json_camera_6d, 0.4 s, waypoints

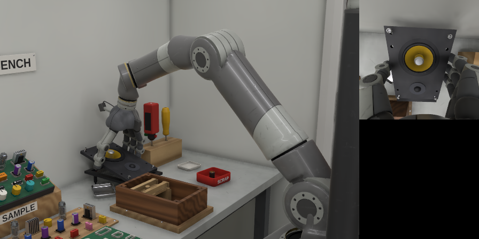R -204 117 1498, -22 90 38, 58 -19 79, 133, tips 0 -80 177, 30 76 179, 0 76 179, -30 76 179. Base. Camera 1341, 1 -97 -23
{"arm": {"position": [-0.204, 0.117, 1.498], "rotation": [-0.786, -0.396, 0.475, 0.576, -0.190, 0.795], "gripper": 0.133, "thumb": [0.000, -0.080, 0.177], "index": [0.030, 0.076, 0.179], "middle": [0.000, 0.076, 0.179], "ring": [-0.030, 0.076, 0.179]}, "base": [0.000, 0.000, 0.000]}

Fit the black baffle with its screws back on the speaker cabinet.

{"arm": {"position": [-0.204, 0.099, 1.494], "rotation": [-0.786, -0.394, 0.476, 0.577, -0.192, 0.794], "gripper": 0.119, "thumb": [0.000, -0.033, 0.178], "index": [0.030, 0.050, 0.181], "middle": [0.000, 0.050, 0.181], "ring": [-0.030, 0.053, 0.182]}, "base": [0.000, 0.000, 0.000]}
